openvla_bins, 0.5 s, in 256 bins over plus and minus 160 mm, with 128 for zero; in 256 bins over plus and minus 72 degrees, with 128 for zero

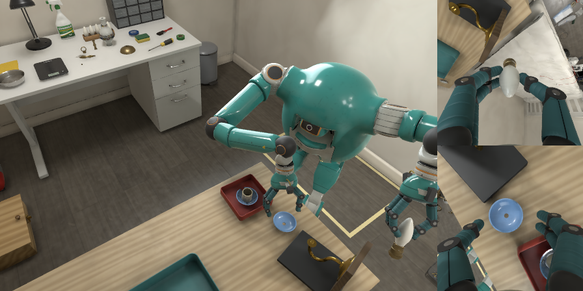R 225 223 1037, 5 94 35, -99 8 -9, 90, tips 0 -54 146, 12 52 147, -12 53 147. L 462 212 733, -18 94 28, 97 21 -10, 25, tips 0 22 146, 12 -20 146, -12 -21 146. Base. Camera 968, 1 -70 -71

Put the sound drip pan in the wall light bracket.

138 137 126 128 126 126 182 128 128 128 128 128 128 128 128 128 128 128 128 128 128 128 21 128 128 128 128 128 128 128 128 128 128 128 128
